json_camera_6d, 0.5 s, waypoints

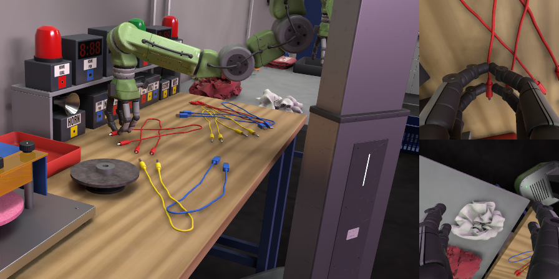R 461 -326 1932, -9 94 32, 3 32 -95, 126, tips 18 -74 147, 18 74 147, -18 74 147, -18 -74 147. L -249 -32 1354, -8 94 33, 74 28 -61, 0, tips 19 5 147, 18 -6 147, -18 -10 145, -18 12 145. Base. Camera 461, 9 -94 -32
{"right": {"position": [0.461, -0.326, 1.932], "rotation": [0.996, 0.073, 0.053, 0.027, 0.321, -0.947], "gripper": 0.126, "thumb": [0.018, -0.074, 0.147], "index": [0.018, 0.074, 0.147], "middle": [-0.018, 0.074, 0.147], "ring": [-0.018, -0.074, 0.147]}, "left": {"position": [-0.249, -0.032, 1.354], "rotation": [0.666, -0.194, 0.720, 0.741, 0.281, -0.610], "gripper": 0.000, "thumb": [0.019, 0.005, 0.147], "index": [0.018, -0.006, 0.147], "middle": [-0.018, -0.010, 0.145], "ring": [-0.018, 0.012, 0.145]}, "base": [0.000, 0.000, 0.000]}

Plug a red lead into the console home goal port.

{"right": {"position": [0.462, -0.325, 1.932], "rotation": [0.996, 0.074, 0.053, 0.027, 0.322, -0.946], "gripper": 0.126, "thumb": [0.018, -0.074, 0.147], "index": [0.018, 0.074, 0.147], "middle": [-0.018, 0.074, 0.147], "ring": [-0.018, -0.074, 0.147]}, "left": {"position": [-0.205, -0.076, 1.323], "rotation": [0.666, -0.195, 0.720, 0.742, 0.280, -0.610], "gripper": 0.000, "thumb": [0.019, -0.002, 0.144], "index": [0.018, 0.005, 0.142], "middle": [-0.018, -0.004, 0.143], "ring": [-0.018, 0.006, 0.143]}, "base": [0.000, 0.000, 0.000]}
